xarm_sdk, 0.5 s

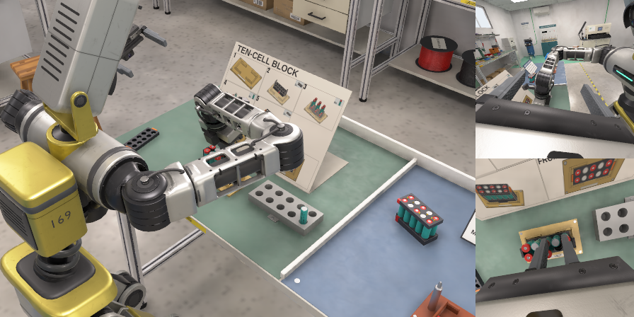R 460 -38 92, 31 -1 -95, -4 -100 0, 27. L 338 126 370, 3 -100 -7, -94 0 -33, 110. Base. Camera -387 -854 996, 58 53 -62, 68 -74 0
right.set_servo_cartesian([459.8, -38.0, 92.1, -179.7, -18.0, -2.1])
right.set_gripper_position(205)
left.set_servo_cartesian([338.2, 126.0, 370.5, -101.9, -70.2, -167.2])
left.set_gripper_position(850)
base.move(0.0, 0.0, 0.0)

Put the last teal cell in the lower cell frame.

right.set_servo_cartesian([459.4, -47.9, 112.2, -179.6, -18.2, -2.2])
left.set_servo_cartesian([338.1, 126.0, 370.5, -101.8, -70.2, -167.3])
base.move(-0.1, 0.1, 0.0)
